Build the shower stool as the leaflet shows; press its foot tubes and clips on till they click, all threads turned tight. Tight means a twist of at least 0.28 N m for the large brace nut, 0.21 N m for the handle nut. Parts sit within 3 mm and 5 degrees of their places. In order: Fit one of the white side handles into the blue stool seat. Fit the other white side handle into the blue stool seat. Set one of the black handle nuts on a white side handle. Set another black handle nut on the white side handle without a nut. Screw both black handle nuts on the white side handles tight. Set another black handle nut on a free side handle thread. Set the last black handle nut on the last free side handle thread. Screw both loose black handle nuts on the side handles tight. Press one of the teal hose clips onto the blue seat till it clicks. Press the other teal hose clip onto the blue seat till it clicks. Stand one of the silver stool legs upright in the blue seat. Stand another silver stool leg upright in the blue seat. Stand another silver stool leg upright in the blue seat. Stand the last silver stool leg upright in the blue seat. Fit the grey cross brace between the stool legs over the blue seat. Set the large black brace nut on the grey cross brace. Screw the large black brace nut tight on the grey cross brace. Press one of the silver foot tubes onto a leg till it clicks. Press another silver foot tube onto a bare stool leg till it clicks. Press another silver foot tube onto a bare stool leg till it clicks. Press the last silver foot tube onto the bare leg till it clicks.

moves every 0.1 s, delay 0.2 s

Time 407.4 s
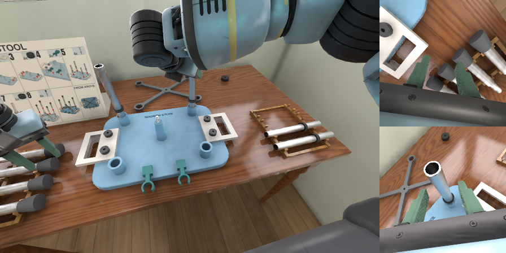C549 R501559359533565568586509449052e557508307 L406588301500600500426500432045e367539235

R528511475509531524500
R530514476510532523500
R530513477511532522500
R530513479512532522500e523508502
R529513481512532521500e522507501
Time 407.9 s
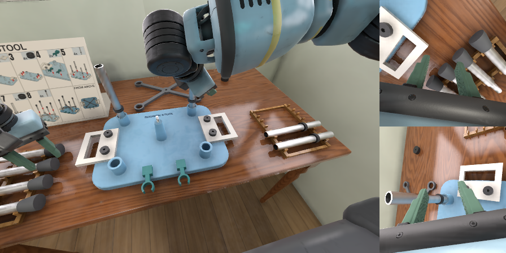C549 R515563345540570560536548420052e569511308 L406588301500600500426500432045e367539235

R530513483512533520497e520501498
R530512486513533519500e520497496
R530511487514533519500e522503497
R531512489514534518500e524508498
R531512492514534517500e524510498
